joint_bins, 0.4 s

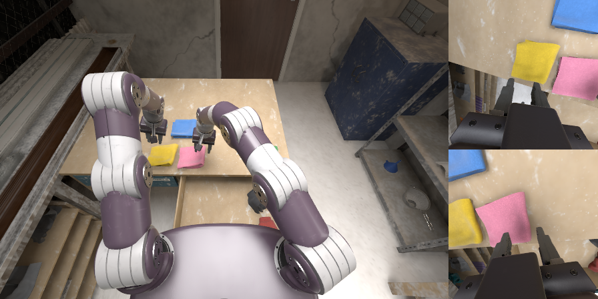R joints -29 69 1 62 11 44 23, 532 102 912, 0 15 -99, -3 -99 -15, 50. L joints 7 56 -16 101 154 -36 -166, 530 302 990, 6 26 -96, 1 -97 -26, 35. Torso joints 785. Base. Head 0 55. Camera 16 2 1650, 57 0 -82, 0 -100 0

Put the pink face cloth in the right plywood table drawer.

127 135 127 122 125 129 130 135 128 128 128 128 128 128 128 94 128 128 128 128 128 128
